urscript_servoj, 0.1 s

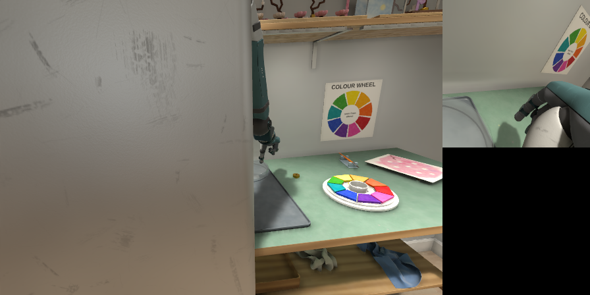R joints 38 55 106 -30 23, 559 -356 98, 34 3 -94, 55 -82 17, 42, tips 15 8 125, 15 86 125, 7 43 74. Torso joints 744. Base. Camera -211 -99 406, 95 -8 -31, -10 -99 -6
servoj([0.6642, 0.9535, 1.8488, -0.5213, 0.3977])
rq_move(144)
set_thumb([0.015, 0.008, 0.125])
set_index([0.015, 0.086, 0.125])
set_middle([0.007, 0.043, 0.074])
set_torso([0.744])
set_base([0.000, 0.000, 0.0000])

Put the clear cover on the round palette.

servoj([0.5617, 0.9616, 1.8321, -0.5126, 0.3963])
rq_move(143)
set_thumb([0.015, 0.007, 0.125])
set_base([0.000, 0.000, -0.0003])
